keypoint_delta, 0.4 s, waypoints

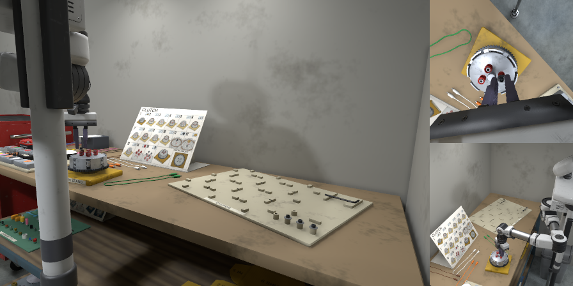R -491 172 997, 1 100 1, -91 1 -41, 16. Base. Camera 299, 1 14 99, 100 -4 0

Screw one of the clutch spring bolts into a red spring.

R500500501475500518522499479 B499500500
